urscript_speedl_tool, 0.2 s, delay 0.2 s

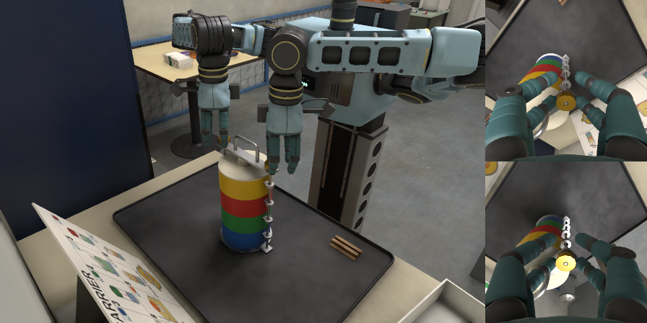R -60 372 674, 0 100 -1, -2 1 100, 22, tips 19 -19 131, 19 19 131, -19 20 131, -19 -20 132. L 75 372 570, 0 100 0, 2 0 -100, 19, tips 19 18 131, 19 -18 131, -19 -19 132, -19 20 132. Base. Camera 629, 0 55 84, 100 0 0

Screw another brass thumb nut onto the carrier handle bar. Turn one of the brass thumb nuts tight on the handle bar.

speedl(in_tool([-0.009, 0.040, -0.001, -0.01, 0.01, 2.23]), a=5) # right
rq_move(206) # right
set_thumb([0.000, 0.000, 0.000]) # right
set_index([0.000, -0.005, 0.001]) # right
set_middle([0.000, -0.006, 0.003]) # right
set_ring([0.000, 0.006, -0.003]) # right
speedl(in_tool([-0.007, 0.041, -0.001, 0.00, 0.00, 2.20]), a=5) # left
rq_move(209) # left
set_thumb([0.000, 0.000, 0.000]) # left
set_index([0.000, 0.000, 0.000]) # left
set_middle([0.000, 0.000, 0.000]) # left
set_ring([0.000, -0.008, -0.004]) # left
set_base([0.000, 0.000, 0.00])
